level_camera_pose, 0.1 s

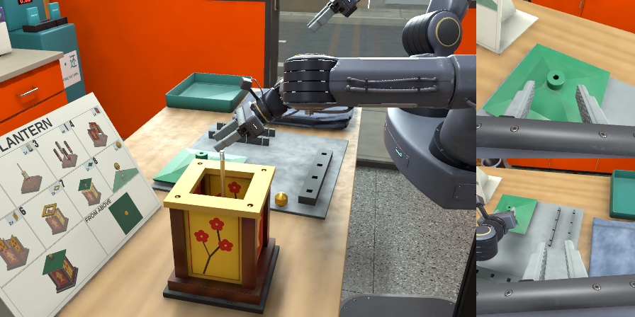R 202 235 1265, -71 71 2, 2 0 100, 24. L -53 485 1067, -82 57 -6, -7 0 100, 56. Base. Camera 582, 0 45 89, 100 1 0
R551559566429571502502500600024 L487621517418557494493500600056 B500500500

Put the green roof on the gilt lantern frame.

L481625516418557494493500600056
